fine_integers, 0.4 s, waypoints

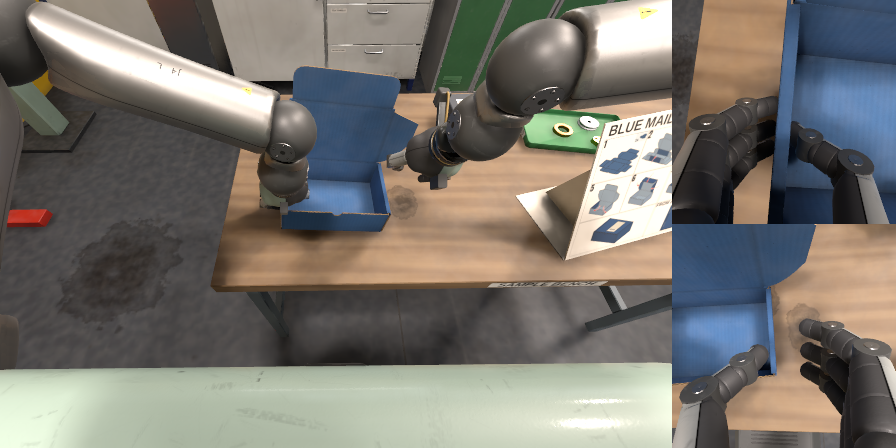R 517 -151 192, 54 8 -84, 4 -100 -7, 29, tips 0 -24 145, 23 22 147, 0 23 147, -23 22 147. L 534 113 78, 46 16 -87, 7 -99 -14, 4, tips 0 8 142, 23 -13 146, 0 -13 146, -23 -13 146. Base. Head -1 58. Camera 122 0 612, 53 -1 -85, -1 -100 0
51674,-15077,19245,-29400,-311,-8588,2893,0,-2384,14526,2303,2237,14700,0,2279,14660,-2303,2210,14663,53372,11349,7785,-28969,-527,-7139,357,0,820,14162,2303,-1263,14572,0,-1307,14564,-2303,-1342,14576,0,0,0,-98,10075

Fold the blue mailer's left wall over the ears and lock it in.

51728,-15169,19180,-29403,-321,-8586,2905,0,-2364,14465,2303,2259,14695,0,2269,14662,-2303,2278,14731,53412,11279,7780,-28991,-541,-7160,0,0,-1400,12774,2303,26,14060,0,85,13968,-2303,143,13984,5480,-9244,1235,-93,10074
